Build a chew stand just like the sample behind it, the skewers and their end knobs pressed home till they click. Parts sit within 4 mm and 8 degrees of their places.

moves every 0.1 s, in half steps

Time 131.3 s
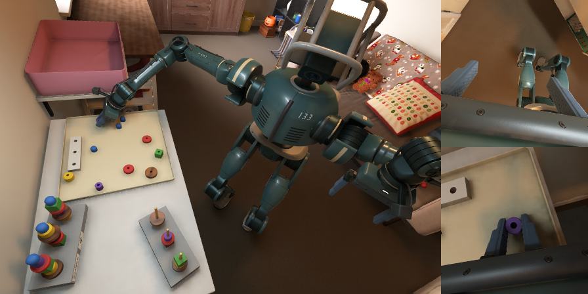C550 R394691425438576482472500596022e478618483 L611619311500600500418500558110e680591314

R509436488
R525430469500498500500
R543442448500496500500
R558464432500494500500
R566478422500492500500
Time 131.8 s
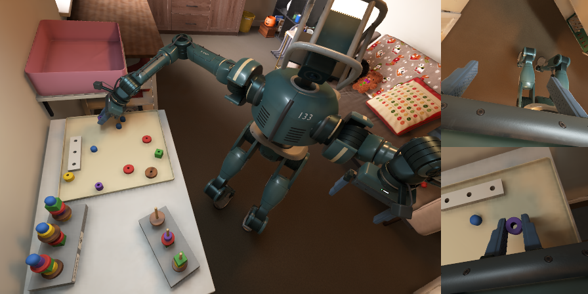C550 R403676415438576480469500595022e480617485 L611619311500600500418500558110e680591314

R567482419500492500500
R566482420501492498500
R566482420501492498500
R566482420500492500500
R566482420498492499500
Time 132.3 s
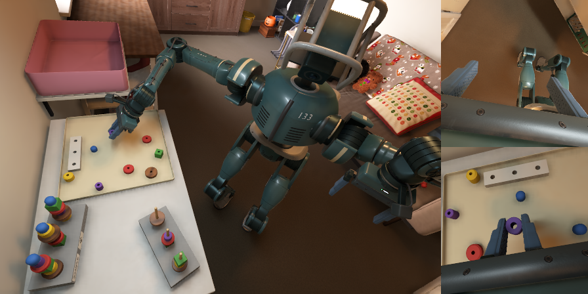C550 R422670393440576476462499592022e475618478 L611619311501600500418500558110e680591314

R566480420498492499500
R566480420500494500500e471498442 Le498500499
R568480421500494500500
R566480420500492500500
R568484423501492498500
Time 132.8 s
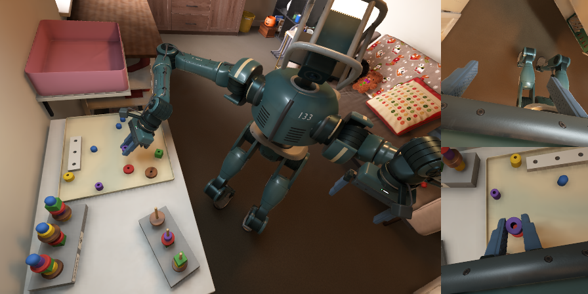C550 R443664369442576471455500589022e467618461 L611619311501600500418500558110e680591314

R566482420500492500500
R566480420500492500500
R566480420500492500500
R568482421500492500500e492490407
R568482421500492500500e501486406
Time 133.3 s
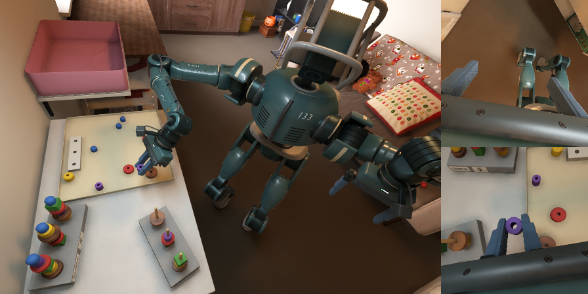C550 R460659349444576467449500586022e463617437 L611619311501600500418500558110e680591314

R566480422500492500500e508488407
R566480422500492500500e514490407
R566480420498492499500
R566482422498492499500
R557484434500494500500
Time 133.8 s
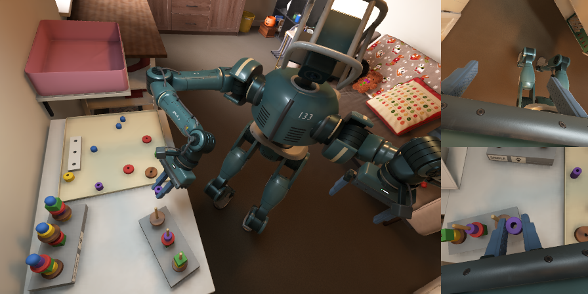C550 R479654327447576463443500582022e468615411 L611619311500600500418500558110e680591314

R542486452500496500500
R526492471
R511498489
hold
hold
hold
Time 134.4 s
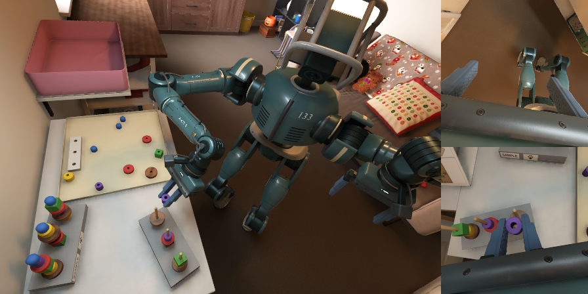C550 R485652320448576462441500581022e471614403 L611619311500600500418500558110e680591314

R483502489
R467504479
R467506479
R476506484
R488508491
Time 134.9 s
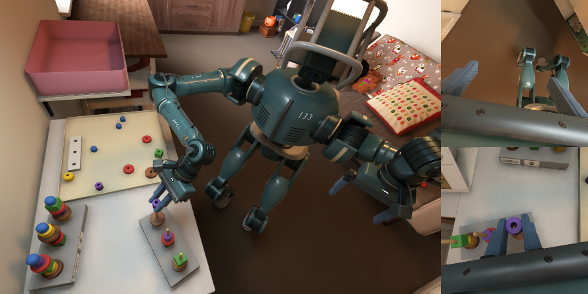C550 R479653316448577462441500581022e472614402 L611619311500600500418500558110e680591314

R496510499
R500512500
R500516500
R500534500
R500554500
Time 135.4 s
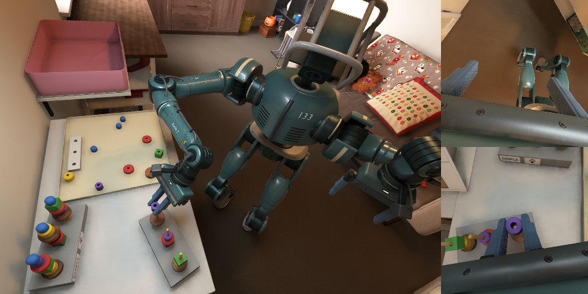C550 R478658315448577462441500581022e472617402 L611619311500600500418500558110e680591314

R500568500
R502570501
R501554503
R500532500e499506502
R500514500500498500500
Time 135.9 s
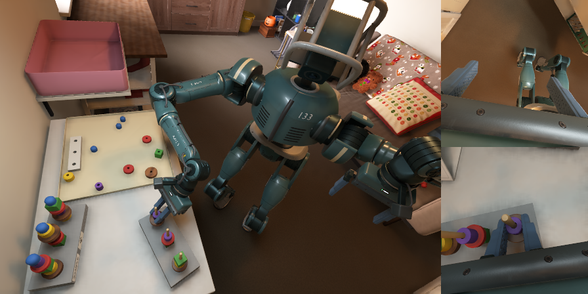C550 R478674315448576462441500581022e472624402 L611619311500600500418500558110e680592314

R500504500
hold
hold
R500500500500502500530
hold
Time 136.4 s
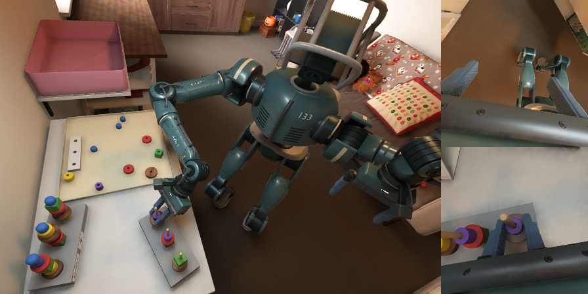C550 R478674315448576462441500581032e472624402 L611619311500600500418500558110e680592314

R500500500500500500500
hold
hold
hold
R502496501
R507474505
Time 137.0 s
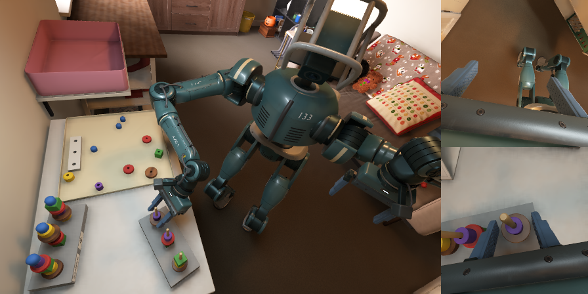C550 R479674315448576462441500581052e472624402 L611619311500600500418500558110e680592314

R514448509
R520428516
R517424523
R493446542
R464476561
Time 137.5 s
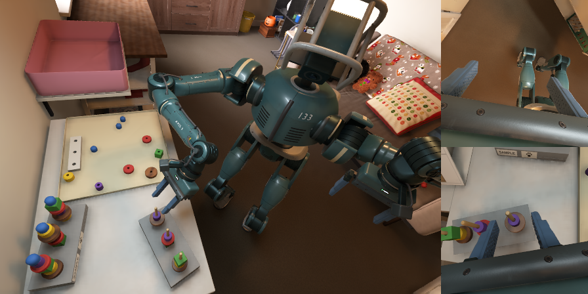C550 R481658322448576462441500581052e470616407 L611619311500600500418500558110e680592314

R445508571
R437528570
R435538570
R434538571
R434536571500502500500
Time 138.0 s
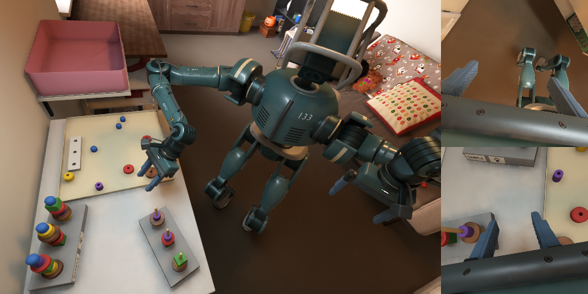C550 R464664342448576462441500581052e463619432 L611619311500600500418500558110e680592314

R435536570
R435538570
R434538571
R438540568
R442542562
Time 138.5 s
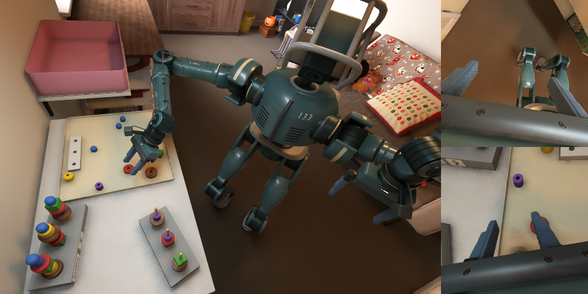C550 R446675361448576462442500581052e466622456 L611619311500600500418500558110e680592314

R460542543
R481538523
R493522508
hold
hold
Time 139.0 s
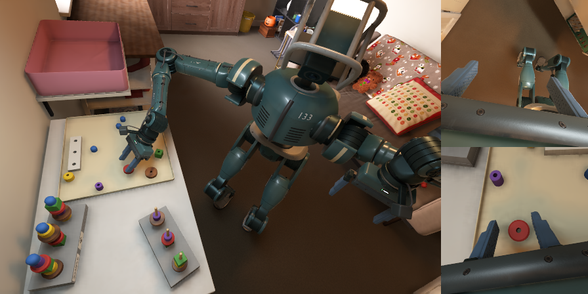C550 R440682367447576462442500581052e467623461 L611619311500600500418500558110e680592314

R502516501e498496495
R503534503
R503536503
R501534503
R500526500
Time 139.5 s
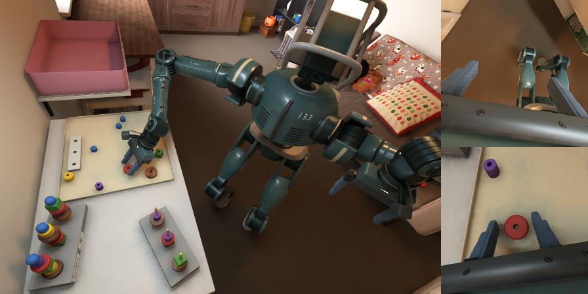C550 R440690368447576462442500581052e467624460 L611619311500600500418500558110e680592314

R500516500
hold
R500502500
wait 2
R500502500500500500460
R500502500500500500460
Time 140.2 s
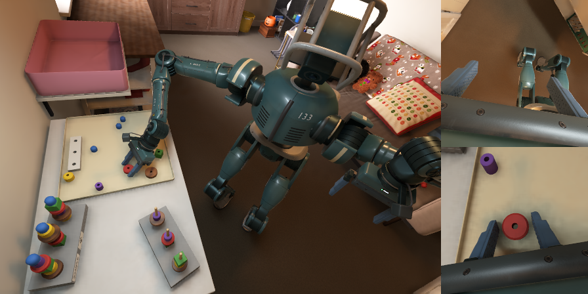C550 R440692368447576462442500581051e467624459 L611619311500600500418500558110e680592314

R500502500500500500460
R500502500501500498460
R500502500503500499490
R500502500502500501490
R500488500500500500490
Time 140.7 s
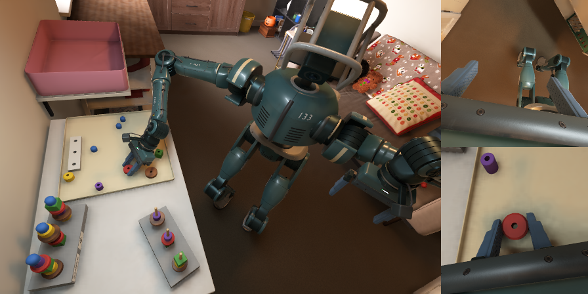C550 R440692368447576463442500581039e467624459 L611619311500600500418500558110e680592314

R498464499
R505438491
R518426481
R531430463
R547444443
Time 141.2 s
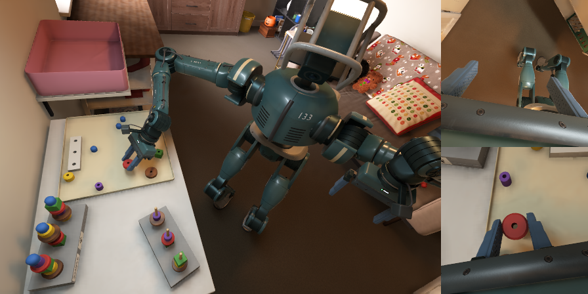C550 R444676363448577462442500581039e466621458 L611619311500600500418500558110e680592314

R555454433
R559458430
R560460431e491488417
R559460430e497484413 Le501496503
R559460430e502486411
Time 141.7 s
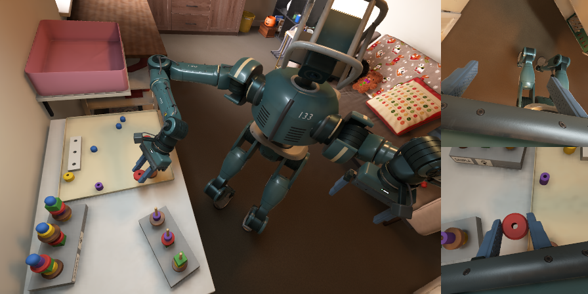C550 R461664344448577462442500581039e463619436 L611619311501600500418500558110e681591314

R558460432e506486410
R560458433e514482413
R560460431e521478410
R559462430e528478410
R561466429
